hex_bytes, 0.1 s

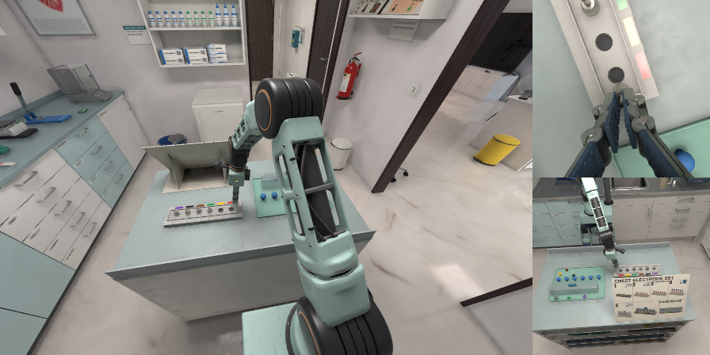R -139 618 528, -16 99 -3, -5 2 100, 7. Base. Camera 1572, 0 68 73, 100 0 0

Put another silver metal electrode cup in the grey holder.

8FA7EA8388168217A2FFF800800800
